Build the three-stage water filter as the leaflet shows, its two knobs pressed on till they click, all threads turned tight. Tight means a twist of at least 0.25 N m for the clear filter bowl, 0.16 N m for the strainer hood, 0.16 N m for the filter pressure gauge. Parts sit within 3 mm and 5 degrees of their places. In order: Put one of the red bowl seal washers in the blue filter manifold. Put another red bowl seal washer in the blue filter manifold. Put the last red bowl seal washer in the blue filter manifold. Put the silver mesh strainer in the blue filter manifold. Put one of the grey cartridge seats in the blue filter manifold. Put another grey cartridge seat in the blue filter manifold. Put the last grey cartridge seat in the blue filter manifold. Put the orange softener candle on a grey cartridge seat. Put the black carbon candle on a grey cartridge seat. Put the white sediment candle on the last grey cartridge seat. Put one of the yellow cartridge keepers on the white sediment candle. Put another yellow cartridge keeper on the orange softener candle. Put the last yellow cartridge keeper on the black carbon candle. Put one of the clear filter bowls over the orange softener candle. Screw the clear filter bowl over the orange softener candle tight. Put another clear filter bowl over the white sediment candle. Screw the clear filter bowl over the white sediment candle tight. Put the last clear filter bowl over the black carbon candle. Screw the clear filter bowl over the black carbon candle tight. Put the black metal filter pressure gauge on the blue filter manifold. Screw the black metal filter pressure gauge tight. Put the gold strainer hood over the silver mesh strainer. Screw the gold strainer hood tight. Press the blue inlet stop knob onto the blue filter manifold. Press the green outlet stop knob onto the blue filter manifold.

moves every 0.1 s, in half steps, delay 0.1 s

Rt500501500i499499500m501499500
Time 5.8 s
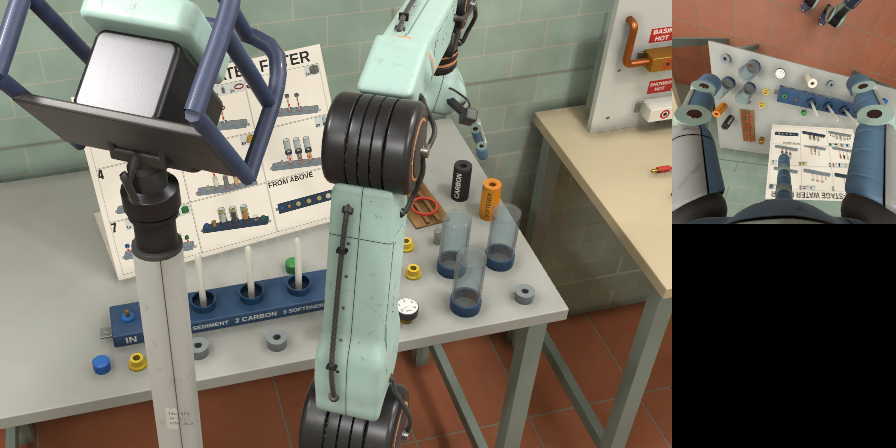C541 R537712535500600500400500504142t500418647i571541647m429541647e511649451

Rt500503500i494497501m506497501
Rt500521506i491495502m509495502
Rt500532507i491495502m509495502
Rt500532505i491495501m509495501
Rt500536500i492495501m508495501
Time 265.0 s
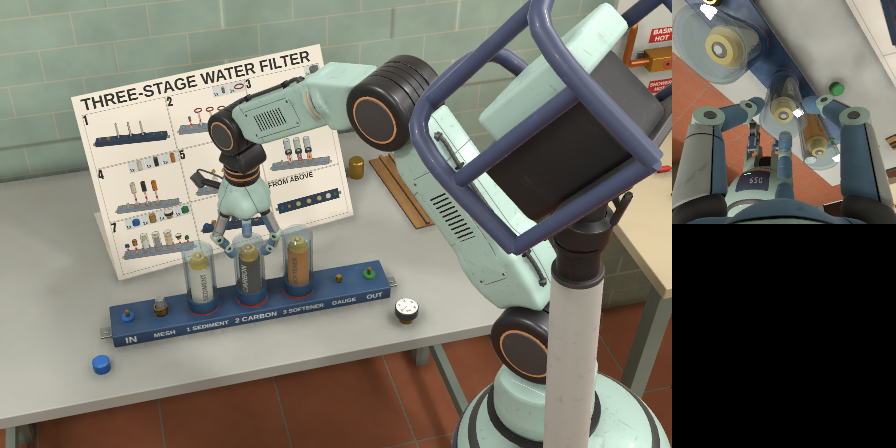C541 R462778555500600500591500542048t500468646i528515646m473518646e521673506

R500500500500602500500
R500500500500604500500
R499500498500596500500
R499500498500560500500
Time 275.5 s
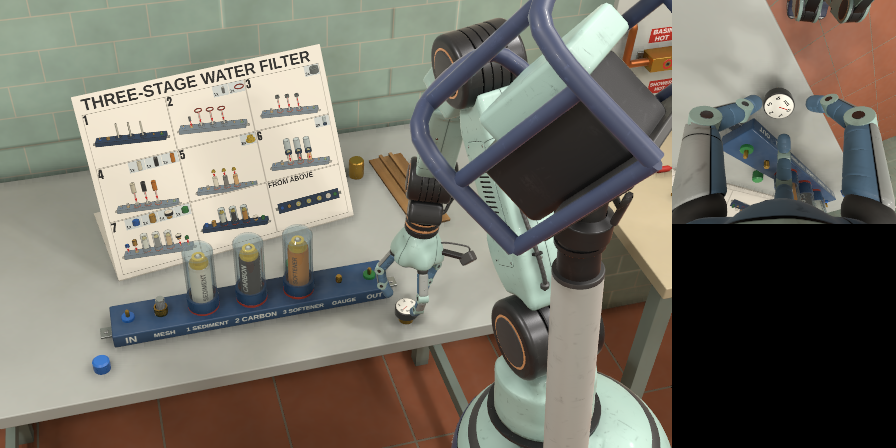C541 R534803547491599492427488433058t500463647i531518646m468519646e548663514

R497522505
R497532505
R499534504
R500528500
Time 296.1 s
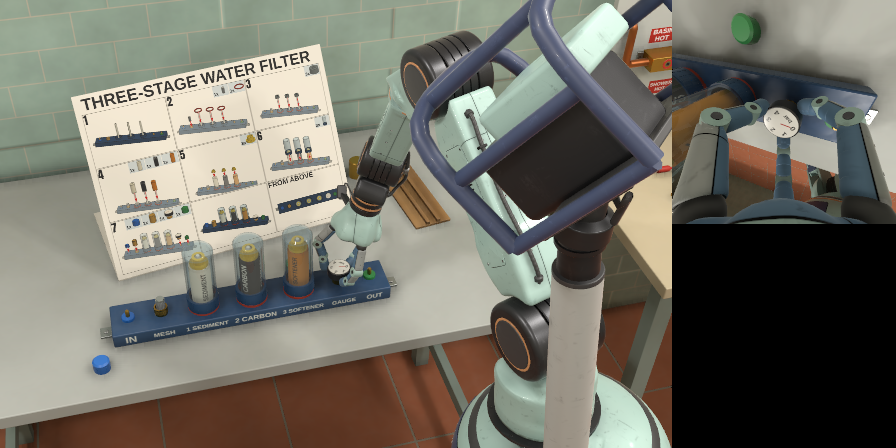C541 R503804566471595493589525462039t500473646i524513646m475513647e539673523

R499500498467604490500
R499500498468604492500
R499500496468602492500
R499500496470596491500t500507498i487496496m512492495
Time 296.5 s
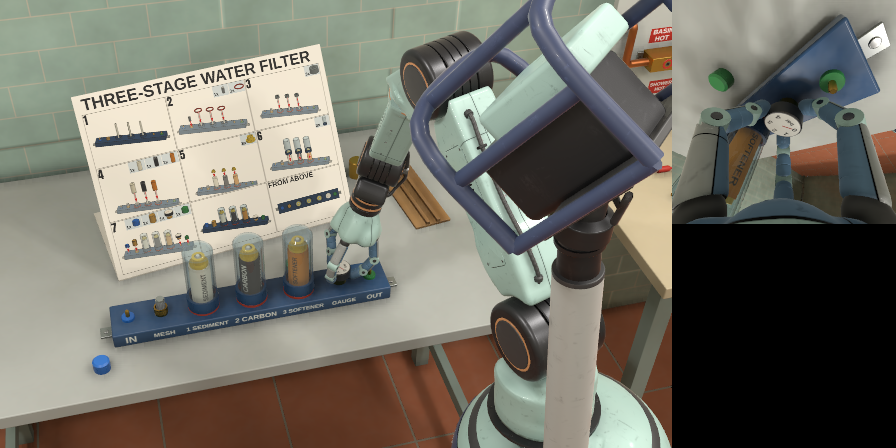C541 R503804566471595493535504406038t500474646i524514646m475513647e539673523

R499500496481560494500
R499498498493520498500
hold
hold
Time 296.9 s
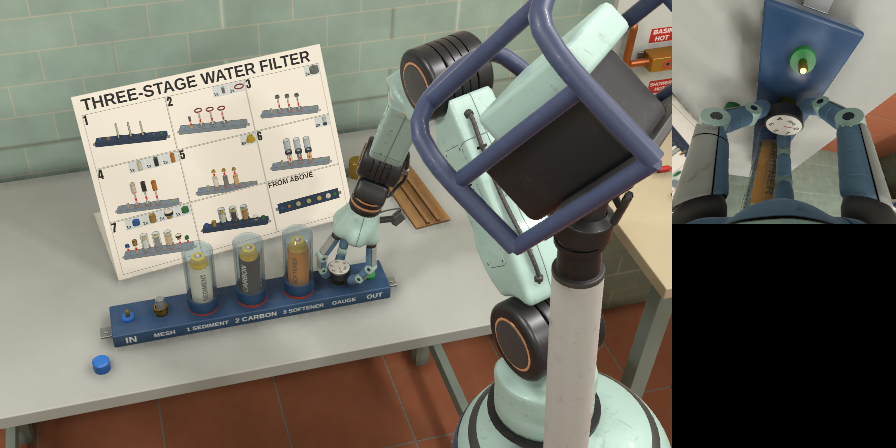C541 R503804566471595493499493400039t500474646i524514647m475514647e539673523

R499498498497498503500t500503499i493498497m506496497
R499498498496498508500t500499500i499500500m501500500
R501496497497496509500t500498500i502501500m498501500
R501496497501486510500t500496500i503502500m496502500
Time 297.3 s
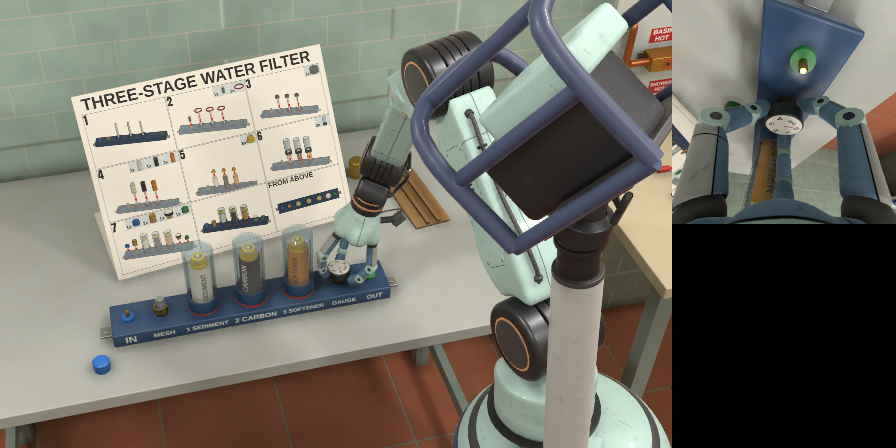C541 R503804566468594492500492400041t500473646i526514647m475514647e540673524

R500496500514452510500t500493500i506504499m493504499
R500496500529418511500t500492500m495503499
R500496500535402511500t500495501i503502500
R500498500537400511500i501501500
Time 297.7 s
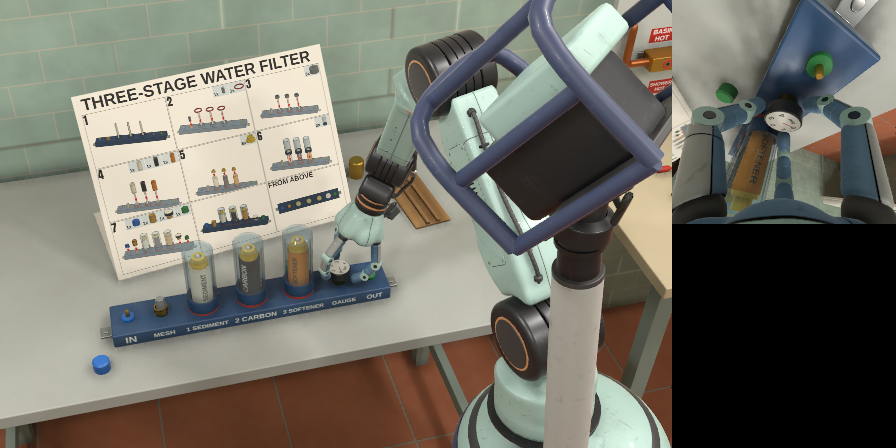C541 R503803566464593491543507410055t500465646i531517646m469517647e541673524

R500500500538398513500
R500500500538398513500t500501500
R500500500537400511500
R500500500537400511500
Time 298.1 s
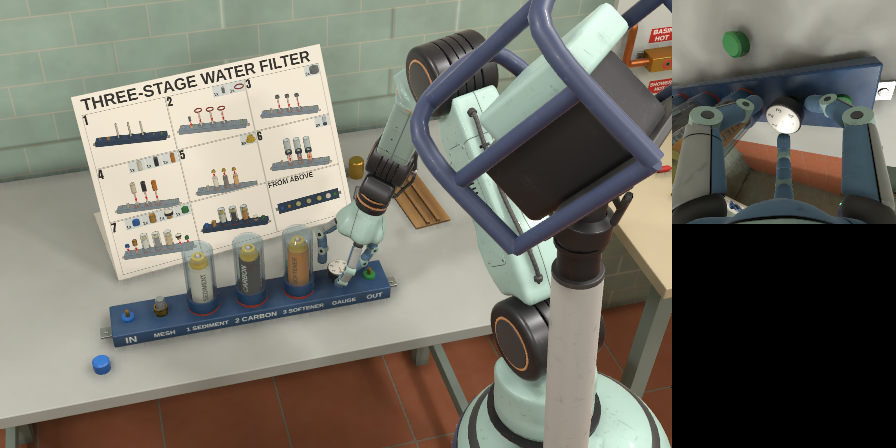C541 R503803566464593491590531469056t500464647i531518647m469518646e541673524

R500500500537398511500
R500500500538398513500
R500500500538398513500
R500500500537398511500
